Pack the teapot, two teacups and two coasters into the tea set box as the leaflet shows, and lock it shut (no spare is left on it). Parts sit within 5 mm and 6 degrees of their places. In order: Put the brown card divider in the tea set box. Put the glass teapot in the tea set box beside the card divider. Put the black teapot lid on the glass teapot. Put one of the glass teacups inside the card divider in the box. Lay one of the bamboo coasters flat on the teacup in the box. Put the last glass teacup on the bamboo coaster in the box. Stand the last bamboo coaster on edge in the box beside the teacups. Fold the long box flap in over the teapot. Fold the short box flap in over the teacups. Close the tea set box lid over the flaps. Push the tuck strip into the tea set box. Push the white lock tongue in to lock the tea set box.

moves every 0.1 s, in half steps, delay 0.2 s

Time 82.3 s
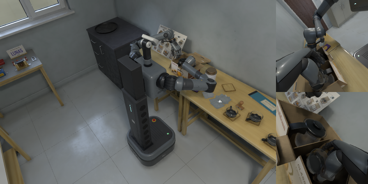C544 R596810634503600499541500591052t516502624i528596625m506545563r486543556e604759523 L560775655500600500439500579036t516480624i526427625m506427625r487460566e464755682

Rt501504501i500496501
R500502500t500499500i500501500
Rt500499500i500501500
Rt500499500i500502500
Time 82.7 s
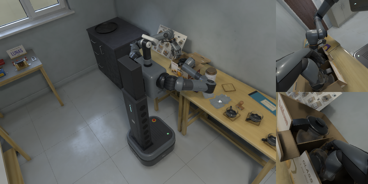C544 R596813634503600499541500591053t517501624i528596625m506545563r486543556e603761523 L560775655500600500439500579036t516480624i526427625m506427625r487460566e464755682

Rt500498500i500502500
Rt500493500i500504500m500499502r500499502
Rt501488498i501506499m500499505r500499505
Rm500500506r500499505
Rm500500506r500499505
Rm500500506r500499505
Rm500499505r500499504
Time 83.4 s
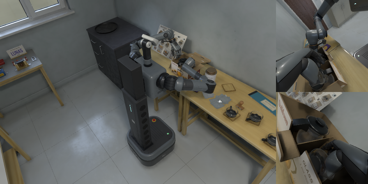C544 R596813634503600499541500591067t517491623i529604624m506544566r487542560e603761523 L560775655500600500439500579036t516480624i526427625m506427625r487460566e464755682

Rr500499503
Rm500500502
hold
Rr500500501
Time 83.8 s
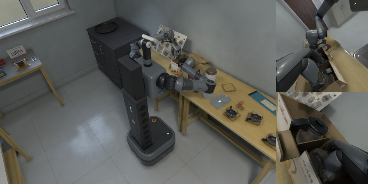C544 R596813634503600499541500591071t517487622i529604624m506544575r487540566e603761523 L560775655500600500439500579036t516480624i526427625m506427625r487460566e464755682

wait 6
R500498500
R500486500e504486499
R499468498
R499450498
R498434501
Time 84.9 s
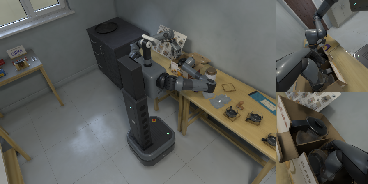C544 R596811634503600499541500591071t517487622i529604624m506544575r487540567e604760523 L560775655500600500439500579036t516480624i526427625m506427625r487460566e464755682

R500422500
R500416500
R500420500e506454504
R500430500
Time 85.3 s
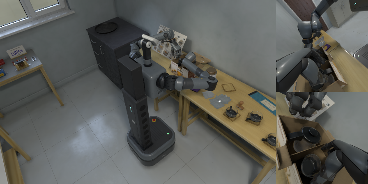C544 R596799634503600499541499591071t517487622i529604624m506544575r487540567e605753523 L560775655500600500439500579036t516480624i526427625m506427625r487460566e464755682

R499450498
R499468498
R500486500
hold
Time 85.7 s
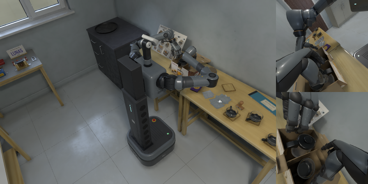C544 R596783634503600499541499591071t517487622i529604624m506544575r487540567e606746524 L560775655501600500439500579036t516480624i526427625m506427625r487460566e464756682

hold
R500500500
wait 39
R514496497500498500500
R530490493
R556480485500496500500
